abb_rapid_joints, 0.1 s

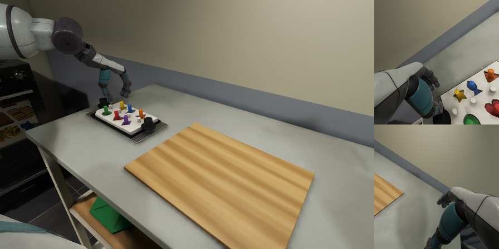R joints 10 66 83 126 80 -114 25, 384 -623 231, 0 0 -100, 94 -34 0, 119, tips 21 -14 152, 30 130 154, 6 130 155. L joints 143 54 -106 108 76 -55 40, 797 194 54, 0 0 -100, -94 35 0, 43, tips 21 -32 152, 33 -94 155, 9 -95 154. Torso joints 279. Camera 175 -281 362, 83 24 -51, 29 -96 3
T_ROB_R: MoveAbsJ [10.3,66.3,82.9,126.0,79.7,-114.4,24.9], vmax, fine, tool0;
T_ROB_R: g_MoveTo 119.0;
T_ROB_R: Set_thumb [21.3,-13.6,151.9];
T_ROB_R: Set_index [29.9,129.6,153.6];
T_ROB_R: Set_middle [5.8,130.3,154.5];
T_ROB_L: MoveAbsJ [143.3,54.2,-105.7,107.9,76.3,-55.1,39.7], vmax, fine, tool0;
T_ROB_L: g_MoveTo 42.5;
T_ROB_L: Set_thumb [21.1,-31.6,151.8];
T_ROB_L: Set_index [33.3,-94.1,154.6];
T_ROB_L: Set_middle [8.6,-95.0,153.9];
Set_torso [278.9];

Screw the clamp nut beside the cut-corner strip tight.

T_ROB_R: MoveAbsJ [10.4,66.4,82.9,126.1,79.8,-114.4,25.1], vmax, fine, tool0;
T_ROB_R: Set_thumb [21.2,-13.5,151.9];
T_ROB_R: Set_index [30.0,129.5,153.6];
T_ROB_R: Set_middle [5.7,130.2,154.5];
T_ROB_L: MoveAbsJ [143.4,56.3,-105.5,111.1,74.9,-55.9,41.3], vmax, fine, tool0;
T_ROB_L: g_MoveTo 50.7;
T_ROB_L: Set_thumb [26.1,-22.6,153.8];
T_ROB_L: Set_index [33.3,-93.9,154.5];
T_ROB_L: Set_middle [8.6,-94.9,153.9];
